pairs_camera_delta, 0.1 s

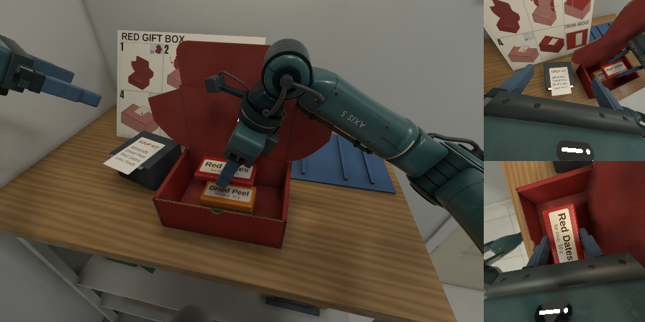R -26 14 440, -40 64 66, 22 -63 75, 57. L -276 -126 391, 51 13 85, 72 48 -50, 110. Base. Camera 406, 0 -77 -64

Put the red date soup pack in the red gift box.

R: position x=+0 y=+11 z=+11 grip=-9 | L: position x=+0 y=+0 z=+0
